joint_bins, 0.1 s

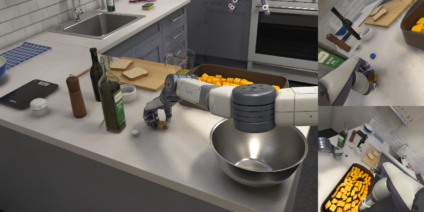R joints 118 30 -79 97 -97 97 -114, 539 -82 1287, 0 0 -100, 100 0 0, 96, tips 15 -12 123, 21 106 124, 4 106 125, -13 107 122, -28 104 102. L joints 87 25 -103 58 77 -42 31, 757 166 929, 0 0 -100, -98 20 0, 28, tips 15 -23 125, 21 -68 126, 4 -66 126, -12 -64 122, -28 -66 109. Torso joints 721. Camera 228 980 1595, 47 -71 -52, -86 -51 -7

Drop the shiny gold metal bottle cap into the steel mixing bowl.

128 128 128 128 128 128 128 255 128 128 128 128 128 128 128 128 128 128 128 128 128 128 128 128 128 128 128 128 128 128 32 128 123 127 128 131 128 128 129 128 128 128 128 128 128 128 128
